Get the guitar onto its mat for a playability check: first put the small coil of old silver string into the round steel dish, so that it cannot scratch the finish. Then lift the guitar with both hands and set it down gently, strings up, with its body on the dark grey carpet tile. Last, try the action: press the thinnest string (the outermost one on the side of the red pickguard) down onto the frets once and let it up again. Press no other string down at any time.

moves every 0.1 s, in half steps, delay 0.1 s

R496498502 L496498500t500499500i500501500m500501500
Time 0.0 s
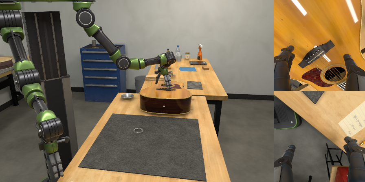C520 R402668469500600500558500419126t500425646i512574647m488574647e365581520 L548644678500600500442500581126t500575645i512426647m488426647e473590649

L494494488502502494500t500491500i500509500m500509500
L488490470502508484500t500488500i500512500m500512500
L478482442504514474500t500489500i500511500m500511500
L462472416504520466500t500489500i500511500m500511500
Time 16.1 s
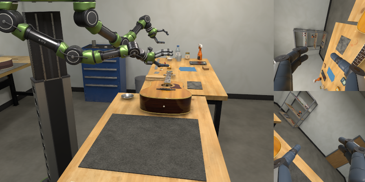C520 R547577604600508502508422439102t500440645i512559647m488559647e407564583 L560565762592539502461592499059t500539646i512462647m488463647e467565701

hold
hold
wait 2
R496502500 L496502500
R496508500e504502502 L496508500e502506502
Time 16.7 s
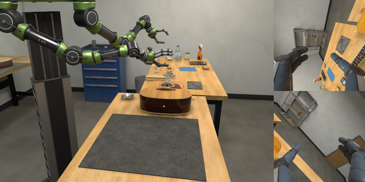C520 R547577604600508502508422439102t500440645i512559647m488559647e406564583 L560565762592539502461592499059t500539646i512462647m488463647e466565700

R496518500e504514502 L496518500e502516502
R496528500e504526502 L496528500e504528502
R496538500e504534502 L496538500e504536502
R496546500e504540502 L496548500e502544502
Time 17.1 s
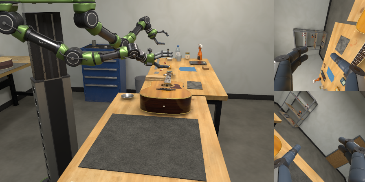C520 R547580604600508502508422439102t500440645i512559647m488559647e406567583 L560568762592539502461592499059t500539646i512462647m488463647e466568700

R496556500e504544502 L496556500e502550500
R496562500e504546502 L496562500e500554500
R494560500e504548502 L496560500e502554500
R494554500e504546502 L496554500e502550500
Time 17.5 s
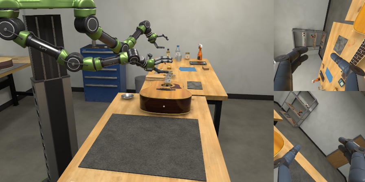C520 R547589604600509502508422439102t500440645i512559647m488559647e406575583 L560577762592539502461592499059t500539646i512462647m488463647e466576700

R494548500e504544502 L496548500e502546502
R496546502e504542502 L496546500e502546502
R496548502e506544502 L496550500e502548502
R496548502e506546502 L496548500e504548502
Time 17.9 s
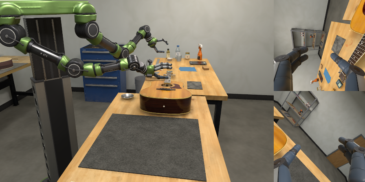C520 R547598604600508502508422439102t500440645i512559647m488559647e406584583 L560586762592539502461592499059t500539646i512462647m488463647e466585700

R496550500e504546502 L498550500e502550502
R496550500e504546502 L498550500e504548502
R496552500e504546502 L496552500e502550500
R496552500e504546502 L496552500e502550502
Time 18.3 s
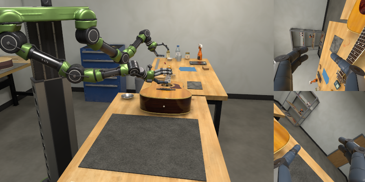C520 R547607604600508502508422439102t500440645i512559647m488559647e406593583 L560595762592539502461592499059t500539646i512462647m488463647e466594700

R496550500e504546502 L496550500e502550502
R496548500e504546502 L496548500e502548502
R496548500e504546502 L496548500e502548502
R496550500e504546502 L496550500e502550502
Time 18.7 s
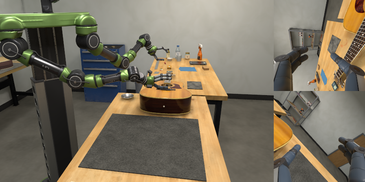C520 R547616604600508502508422439102t500440645i512559647m488559647e406601583 L560604762592539502461592499059t500539646i512462647m488463647e466603700

R496550500e504548502 L496552500e502550502
R496554500e504548502 L498554500e502552500
R496552500e504548502 L498552500e502550502
R496552500e504548502 L498552500e502550502
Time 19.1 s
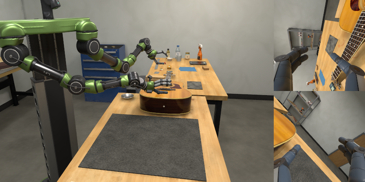C520 R547625604600508502508422439102t500440645i512559647m488559647e406610583 L560613762592539502461592499059t500539646i512462647m488463647e466612700

R496552500e504548502 L496552500e502550502
R496552500e504548502 L496552500e502552500
R496552500e504548502 L496552500e502552500
R496550500e504548502 L496550500e502550502
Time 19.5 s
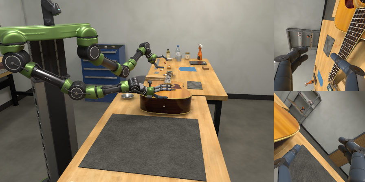C520 R547634604600508502508422439102t500440645i512559647m488559647e406619583 L560622762592539502461592499059t500539646i512462647m488463647e466621700

R496550500e504548502 L496550500e502550502
R496550500e504548502 L496550500e502550502
R496552500e504548502 L496552500e502552500
R496552500e504548502 L498550500e502550500
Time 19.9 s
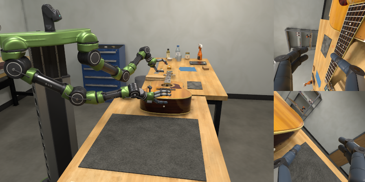C520 R547643604600508502508422439102t500440645i512559647m488559647e406629583 L560631762592539502461592499059t500539646i512462647m488463647e466630700

R496552500e504548502 L498552500e502550500
R496548500e504548502 L498548500e502550502
R496542500e504548502 L496544500e504548502
R496534500e504542502 L496534500e504542504
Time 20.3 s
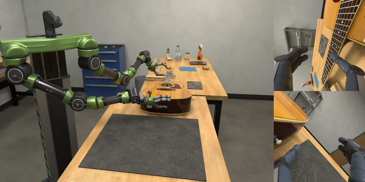C520 R547652604600508502508422439102t500440645i512559647m488559647e406638583 L560640762592539502461592499059t500539646i512462647m488463647e466639700

R496524500e504528502 L496524500e504530502
R496514500e504514502 L498514500e502516502
hold
hold
